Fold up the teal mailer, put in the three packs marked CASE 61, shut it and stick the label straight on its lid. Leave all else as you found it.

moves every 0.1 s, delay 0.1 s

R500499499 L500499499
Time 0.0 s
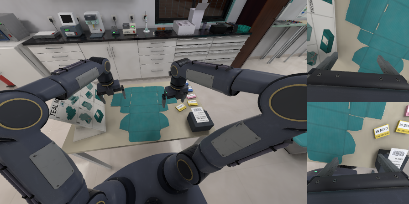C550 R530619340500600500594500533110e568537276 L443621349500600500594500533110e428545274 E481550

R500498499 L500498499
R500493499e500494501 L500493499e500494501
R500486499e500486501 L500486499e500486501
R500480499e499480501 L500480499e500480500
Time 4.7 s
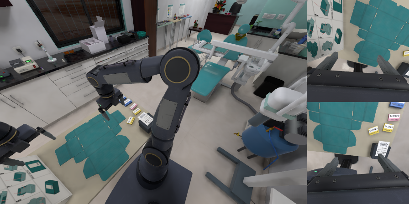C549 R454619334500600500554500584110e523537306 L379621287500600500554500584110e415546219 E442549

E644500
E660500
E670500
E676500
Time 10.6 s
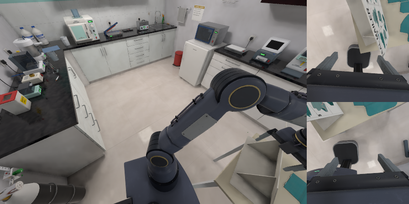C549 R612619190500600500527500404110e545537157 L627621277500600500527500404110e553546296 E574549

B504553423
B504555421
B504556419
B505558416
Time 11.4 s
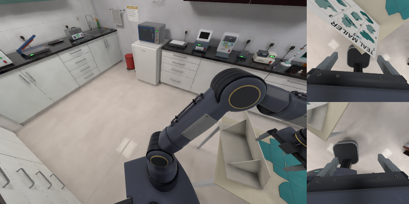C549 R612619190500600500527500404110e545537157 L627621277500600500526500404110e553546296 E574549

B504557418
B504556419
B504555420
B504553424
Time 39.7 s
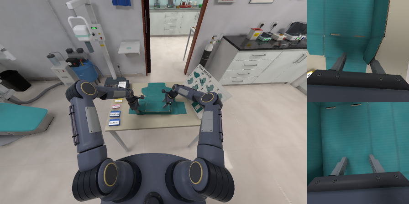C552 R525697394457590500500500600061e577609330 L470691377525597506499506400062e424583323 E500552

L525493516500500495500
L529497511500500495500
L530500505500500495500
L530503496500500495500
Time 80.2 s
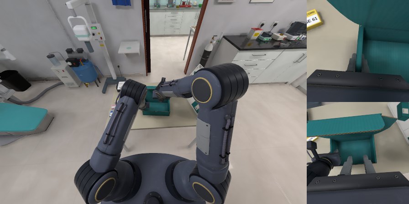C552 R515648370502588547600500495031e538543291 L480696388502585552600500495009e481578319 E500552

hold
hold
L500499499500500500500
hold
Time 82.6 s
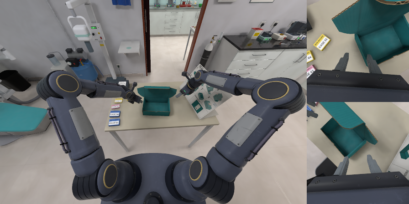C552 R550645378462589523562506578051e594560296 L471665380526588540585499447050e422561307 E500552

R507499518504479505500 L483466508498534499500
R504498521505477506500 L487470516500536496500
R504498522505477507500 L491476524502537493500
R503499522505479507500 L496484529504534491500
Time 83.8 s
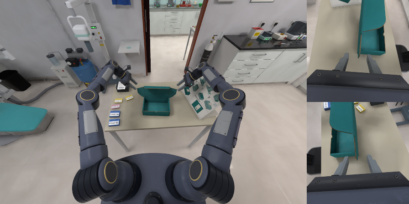C552 R551648399438579503505500600051e592592319 L466648403562579497495500400050e420600326 E500552

hold
hold
R492509498499500500460 L508509498499500500460
R485518497498501500460 L516518497498501500460
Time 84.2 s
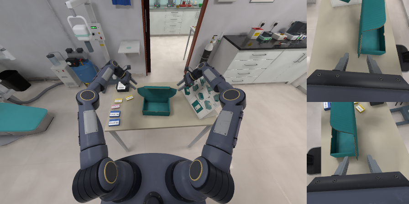C552 R552648399438579503505500600051e592592319 L466648403562579497495500400050e420601326 E500552

R484520498499500500460 L517520498498501500460
R488515499500500500500 L512515498
R493508498 L506508498501499500460
R497502498500502500463 L501502497501498500473
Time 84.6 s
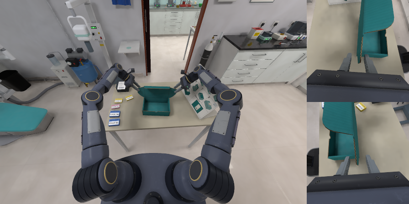C552 R546656399438579502505502600037e590595320 L472656403562579495494498400027e423604328 E500552

R499499496500509499500 L499499496500491500500
R499499493500517499500 L500498493500483501500
R498498490501525500500 L501498489500475501500e464477478
R497498488500531500500 L502499487500469501500
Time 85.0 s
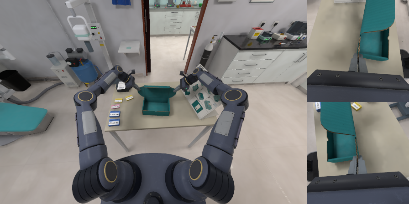C552 R545657397440579509518502598003e594590316 L473656401561579503508498400002e415600324 E500552

R494498487500536499500 L505499486500464501500
R491499487500541499500 L507500486500459501500
R490499488500539499500 L509499487500461501500
R491499492500533499500 L509500490500468501500
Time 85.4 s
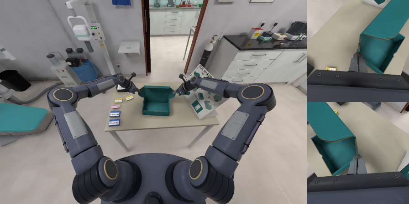C552 R543657393454579539566501575002e595572306 L474657396550579535558499419002e407582313 E500552

R491499494500529499500 L509500493499471501500
R491500495499526499500 L509500494499474500500
R490500496499526500500 L509501495499474501500
R490500497499525499500 L509501496499474501500
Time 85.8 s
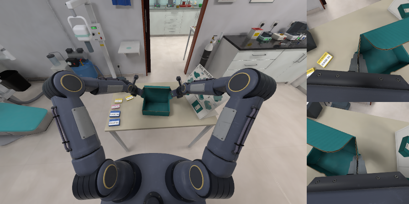C552 R539657390476580556592501538002e571555304 L478656393530579553588499452002e429560310 E500552

R490500498499524499500 L509501496499475501500
R489501499499528499500 L510501497499472501500
R488501500499532499500 L512501498499467501500e579508486
R489500500500526499500e426520488 L510500499499473501500e558512489
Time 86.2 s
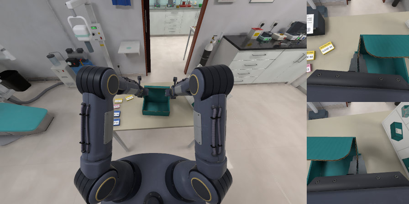C552 R535656389500580560600500499002e536551301 L482656392506579560599500490002e466553304 E500552

R494500500500512499500 L505500499499487500500e524508496
R501500500500495500500 L499501500499505500500e487499505
R507501499500478500500 L493501499499522500500
R510502498499469500500 L490502498499531499500
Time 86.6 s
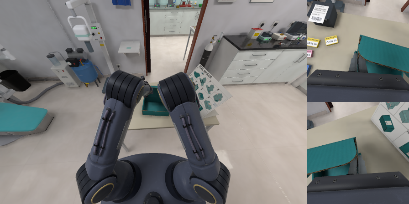C552 R533656390512580559598500479002e520555299 L484656392493580560599500510002e479555301 E500552

R510502500499468501500 L490502500499531499500e414502518
R509502501499471500500e589507510 L491502502499529500500e417514516
R509501502499472500500e580516506 L492502502499528500500e418524513
R509501502499471500500e574525505 L492502503499529500500e423534511
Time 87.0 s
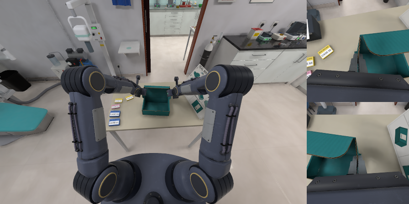C552 R537656390485580559597501524002e559552304 L479656393521580557594499466002e444555308 E500552

R509501504499468500500e569533504 L492502505500532500500e431544510
R508501503500476500500e547528503 L493501504500524500500
R504501501500489501500e519514502 L497501502500511499500
Re503504502
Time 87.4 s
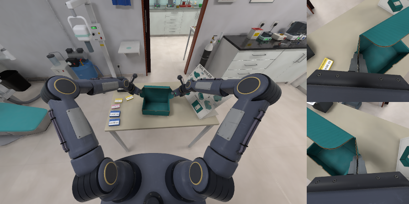C552 R541656392462579548579501561002e587563305 L476656395542580543572499431002e416570311 E500552

hold
R500501499499500500534 L500501499500500500534
hold
hold
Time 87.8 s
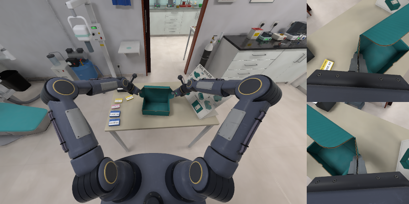C552 R541656392461579547578501563002e587563305 L475656395543580543571499430002e415570311 E500552

hold
hold
R500498499 L501498499
hold
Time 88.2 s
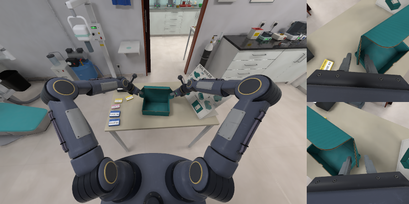C552 R541657391461580546578501563036e587563305 L475656395543580542571499430036e415571311 E500552

R500499499
hold
R505490490 L494490490
R514475475 L484475476
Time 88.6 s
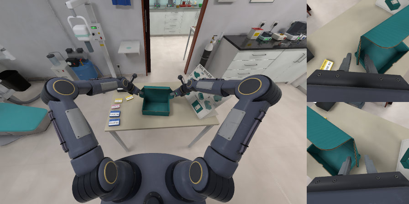C552 R542656391461580546578502563036e587563304 L475656395543580542571499429036e415571311 E500552

R518474460499503500500 L478474462499497500500
R516490451497507500500 L478490453496493500500
R515508455493514500500 L480508456492486500500
R515519464489522501500 L482519465489478500500
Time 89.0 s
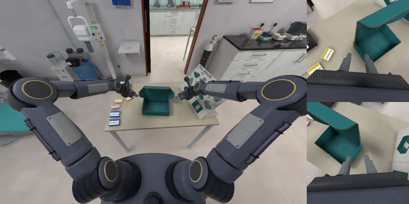C552 R549649374465581547583503556036e590553291 L466649379540581543576496435036e410560299 E500552

R513523472488526501500 L484523474488474500500
R513524474487527501500 L485524476487473500500
R513523473487528501500 L485524475486473501500
R513523473487527501500 L485523475487473501500
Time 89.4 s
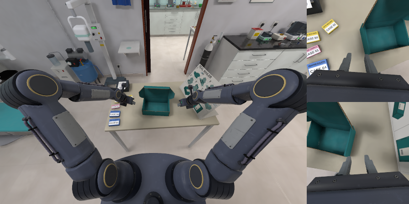C552 R555659362480589541597512520036e580547289 L459659367524589539595487470036e421551295 E500552

R510517480490520500500 L488517481490479501500
R505507491495509500500 L494507491
L498501497499498500500
hold
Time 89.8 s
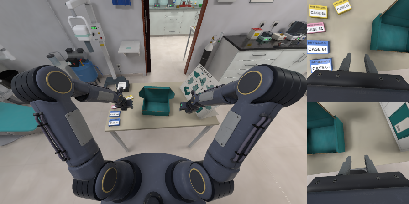C552 R558665355489593534599514495036e571545292 L455665361515593533599486495036e430548296 E500552

L500499499500500500517
L497501506501509501500
L491504517502522502500
L485507524502531502500
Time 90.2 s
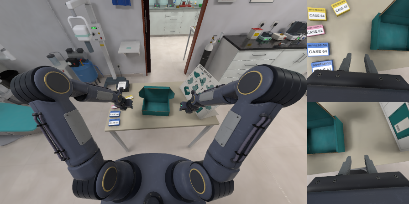C552 R558665355489593534599514495036e570545292 L454666363517593533598487486036e428549297 E500552

L482507526502533502500
L476507524503533503500
L468509522503533503500
L457511520503532502500
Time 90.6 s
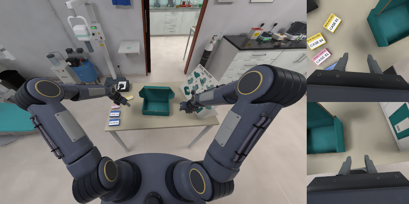C552 R558665355489593534599514495036e571545292 L445669374527593524580492440053e410563302 E500552

R500500499 L446513518503532502500
L441514517503531503500
L439515517503532503500
L451519515503527502500
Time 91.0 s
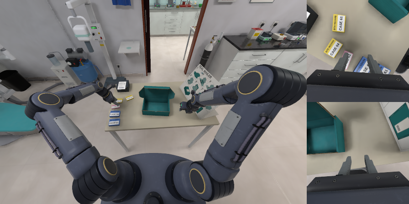C552 R558665355489593534599514495036e571545292 L422675382533593513544497410053e396582304 E500552

L463528512502521502500
L480524507502513502500
L494511502
L500501500
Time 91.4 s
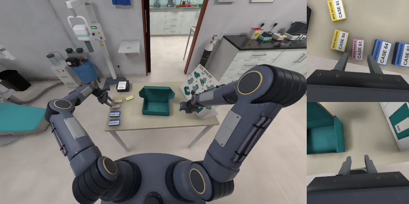C552 R558665355489593534599514495036e571545291 L408685386535594506518499402053e395600310 E500552

L501498500500500501500
hold
hold
L504509499
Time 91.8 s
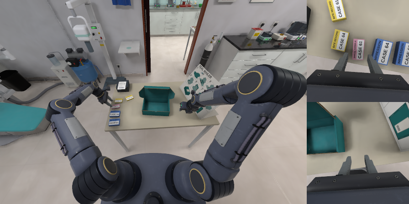C552 R558665355489593534599514495036e571545292 L408685387534594506518500402053e395600311 E500552

L510524500501498500500
L513530500
L510525500500499500500
L506515500
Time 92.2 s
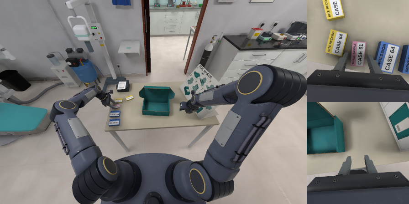C552 R558665355489593534599514495036e571545292 L412695387534594507520500402053e396604312 E500552

hold
hold
hold
hold
L501499499500500500483
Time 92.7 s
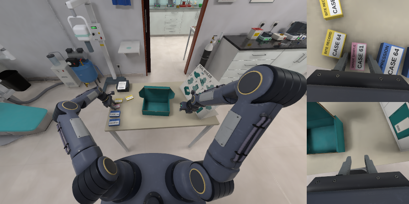C552 R558665355489593534599514495036e571545292 L413698387534594507520500402053e397607313 E500552

hold
hold
hold
hold
hold
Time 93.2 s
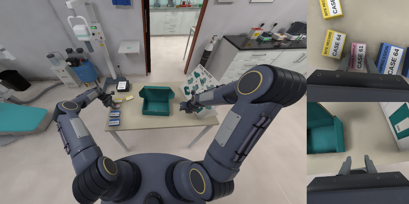C552 R558665355489593534599514495036e571545292 L413698387534594507520500402039e397607313 E500552

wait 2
L500476499
L502454498500499500500
L512446495500493500500e497460487
L525452491500487500500e499456484
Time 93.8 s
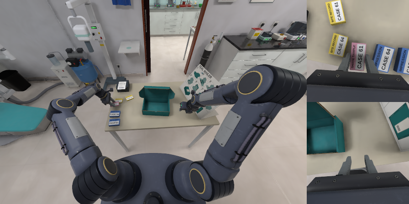C552 R558665355489593534599514495036e571545292 L414686387534594508522500403039e396600311 E500552

L538466486500479500500
L550479482500471500500
L556486479500468500500
L557488479500468500500
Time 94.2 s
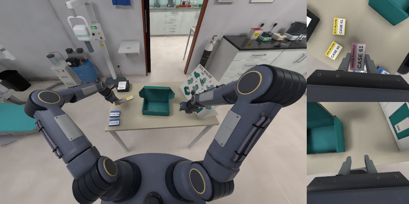C552 R558665355489593534599514495036e571545292 L431673381528594519554501416039e398580305 E500552

L559491484499468499500
L560494491499470499500
L561498497500473500500
L562500502500474500500
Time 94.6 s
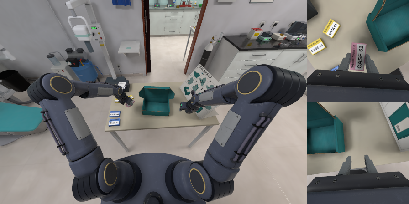C552 R558666355489593534599514495036e571545292 L457670376517594529586500449039e419562306 E500552

L558504504500476500500
L555508504500478500500
L551512503500480499500
L543513503500483499500
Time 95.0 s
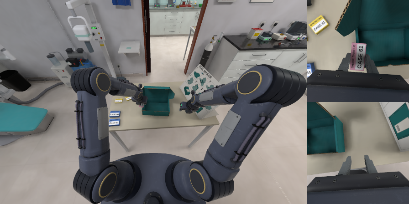C552 R558666355489593534599514495036e570545292 L481673377506594533598500481039e451558311 E500552

L526508502500490500500
L507502500
hold
L499499499501500500500
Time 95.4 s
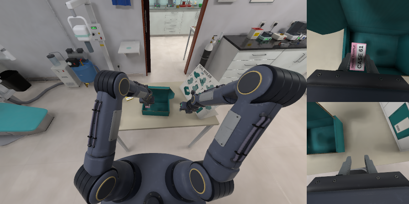C552 R558666355489593534599514495036e570545292 L490676378502594534600500494039e466561312 E500552

hold
hold
L500516499
L500532499500501500500
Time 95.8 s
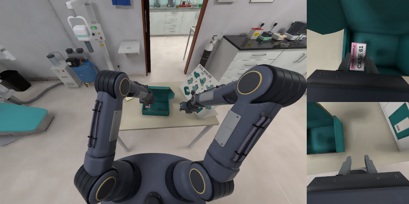C552 R558666355489593534599514495036e570545292 L490676379502594535600500494039e467561312 E500552

L500540499
L500538499
L499530499
L499520499
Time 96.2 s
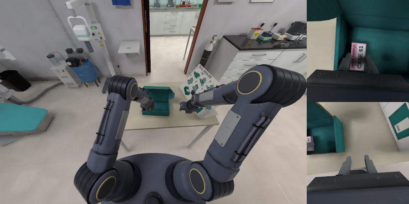C552 R558666355489593534599514495036e570545292 L490693378502594534600501493039e472571317 E500552

L500509499
hold
hold
hold
L499499499500500499509
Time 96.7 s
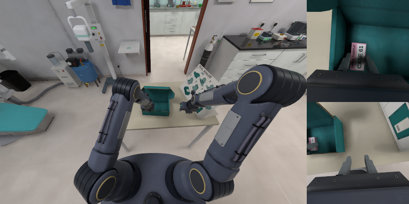C552 R558666355489593534599514495036e570545292 L490697378502594534600500493039e474575319 E500552

hold
L499499499500500500500
L500499499
hold
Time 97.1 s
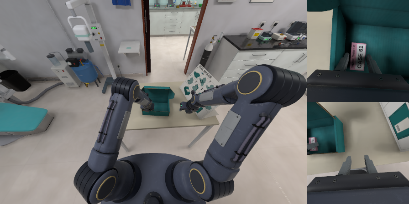C552 R558666355489593534599514495036e570545292 L490697378503594534600500493048e474575320 E500552

hold
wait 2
L499487497
L499465493
L499448487
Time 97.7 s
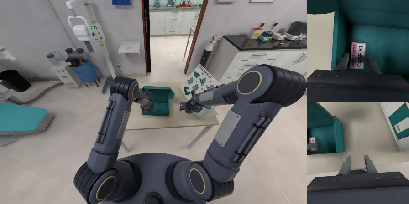C552 R558666355489593534599514495036e570545292 L490693378502594534600500493048e473573319 E500552

L498442480
L498455482
L499478490
hold
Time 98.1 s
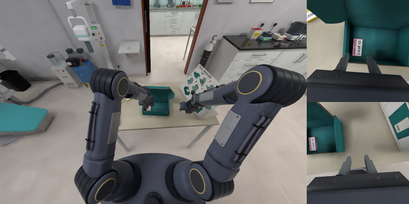C552 R558665355489593535599514495036e570545292 L490672371503594535600500493048e467556308 E500552

hold
hold
hold
L474499492500513500522
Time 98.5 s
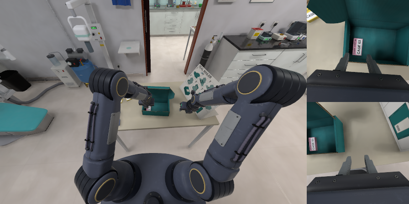C552 R558666355489593534599514495036e570545292 L490672371502594534600500493048e467556306 E500552

L450499484500526500500
L440499480500530499500
L442498480500530500500
L444498481500530500500e420509483
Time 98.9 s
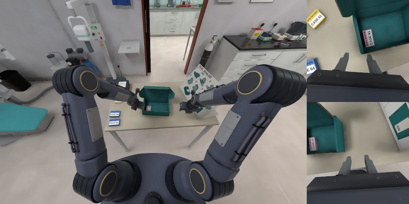C552 R558666355489593534599514495036e571545292 L470672365515594531591500458057e443554306 E500552

L446499481500529500500e431511478
L444499480500530500500e434515474
L442499480500531500500
L440500479500531500500
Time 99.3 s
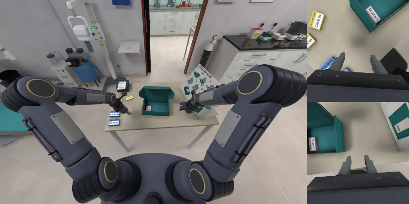C552 R558665355489593534599514495036e571545292 L447671357526594522564500423070e412558297 E500552

L440500479500531500500
L441504479500531500500
L447510480500528500500
L463523485500521500500
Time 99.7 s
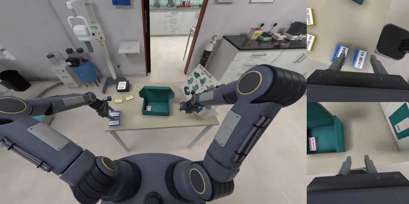C552 R558665355489593534599514495036e571545292 L421672349534594508524500403070e392566285 E500552

L486537493500510501500
L500533498500503501500
L502515499
hold
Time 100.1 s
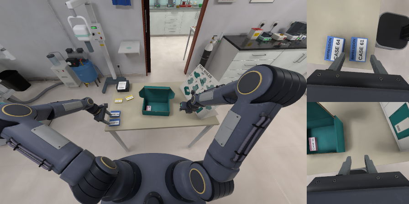C552 R558665355489593534599514495036e571545292 L415685346534594503510500400070e386577286 E500552

hold
L501502500500500500503
L506515500
L511528499
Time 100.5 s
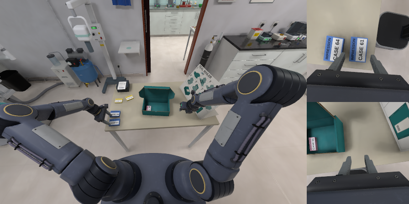C552 R558665355489593534599514495036e571545292 L415686346534594503510500400071e385577287 E500552

L512528498
L509521499
L505511499
hold
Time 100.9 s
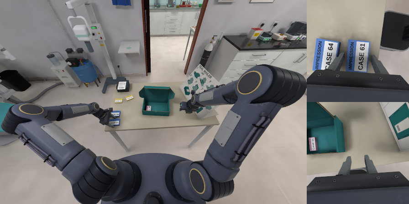C552 R558665355489593534599514495036e571545292 L420698346534594503510500400073e385584292 E500552

hold
hold
L501499499500501500481
hold
hold
